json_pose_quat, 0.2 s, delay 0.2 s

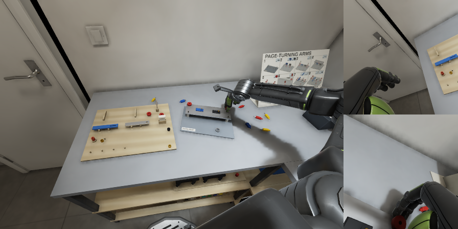R 486 -528 56, 0 0 -100, 75 -66 0, 16, tips 13 30 123, 24 60 124, 6 63 124, -10 43 56, -22 42 51. L 377 272 376, 0 0 -100, -100 0 0, 96, tips 15 12 123, 21 -106 124, 4 -106 125, -13 -107 122, -28 -104 102. Base. Head -23 46. Camera 94 -32 573, 64 -27 -72, -39 -92 0
{"right": {"position": [0.486, -0.528, 0.056], "rotation": [0.000, 0.912, 0.410, -0.002], "gripper": 0.016, "thumb": [0.013, 0.030, 0.123], "index": [0.024, 0.060, 0.124], "middle": [0.006, 0.063, 0.124], "ring": [-0.010, 0.043, 0.056], "little": [-0.022, 0.042, 0.051]}, "left": {"position": [0.377, 0.272, 0.376], "rotation": [0.000, 0.708, -0.706, 0.000], "gripper": 0.096, "thumb": [0.015, 0.012, 0.123], "index": [0.021, -0.106, 0.124], "middle": [0.004, -0.106, 0.125], "ring": [-0.013, -0.107, 0.122], "little": [-0.028, -0.104, 0.102]}, "base": [0.000, 0.000, 0.000], "head": [-0.400, 0.798]}

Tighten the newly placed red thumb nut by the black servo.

{"right": {"position": [0.490, -0.529, 0.056], "rotation": [-0.001, 0.937, 0.348, -0.002], "gripper": 0.000, "thumb": [0.025, 0.060, 0.111], "index": [0.021, 0.046, 0.119], "middle": [0.005, 0.045, 0.116], "ring": [-0.011, 0.043, 0.055], "little": [-0.021, 0.041, 0.051]}, "left": {"position": [0.379, 0.271, 0.375]}, "base": [0.000, 0.000, 0.001]}
